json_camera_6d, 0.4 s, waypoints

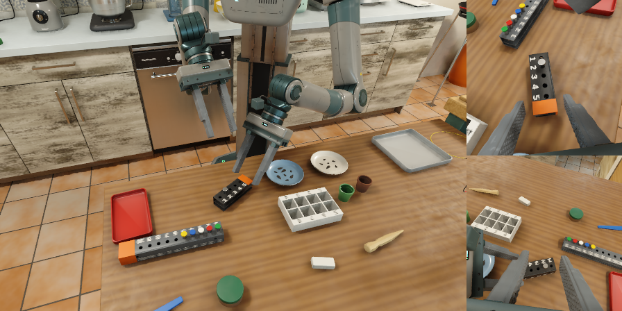R -29 -64 706, 29 96 1, -89 28 -36, 50. L 38 54 813, -40 90 20, -73 -44 52, 63. Camera 608, 1 -77 -64
{"right": {"position": [-0.029, -0.064, 0.706], "rotation": [0.347, -0.093, -0.933, -0.891, 0.278, -0.359], "gripper": 0.050}, "left": {"position": [0.038, 0.054, 0.813], "rotation": [-0.551, -0.062, -0.832, -0.733, -0.440, 0.518], "gripper": 0.063}}

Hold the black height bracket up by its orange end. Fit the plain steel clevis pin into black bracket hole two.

{"right": {"position": [-0.029, -0.064, 0.707], "rotation": [0.347, -0.093, -0.933, -0.891, 0.278, -0.359], "gripper": 0.050}, "left": {"position": [0.056, -0.011, 0.784], "rotation": [-0.552, -0.060, -0.832, -0.733, -0.441, 0.518], "gripper": 0.068}}
